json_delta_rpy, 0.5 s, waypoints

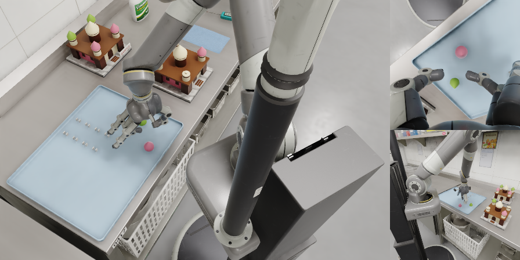R 420 173 74, 0 0 -100, 8 100 0, 45, tips 0 -35 158, 30 125 157, 0 33 160, -30 124 157. Base. Camera -227 360 1031, 49 -28 -83, -49 -87 1

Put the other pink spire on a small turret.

{"arm": {"position": {"x": -29.2, "y": 19.1, "z": -23.4}, "rotation": {"roll": 0.0, "pitch": 0.5, "yaw": 6.4}, "grip": 0.30, "thumb": {"thumb_x": 0.0, "thumb_y": -0.3, "thumb_z": 0.1}, "index": {"index_x": 0.0, "index_y": 0.2, "index_z": 0.4}, "middle": {"middle_x": 0.0, "middle_y": 0.1, "middle_z": -0.1}, "ring": {"ring_x": 0.0, "ring_y": -0.6, "ring_z": 0.3}}, "base": {"forward": -0.1, "left": 0.0, "turn_left": 0.0}}
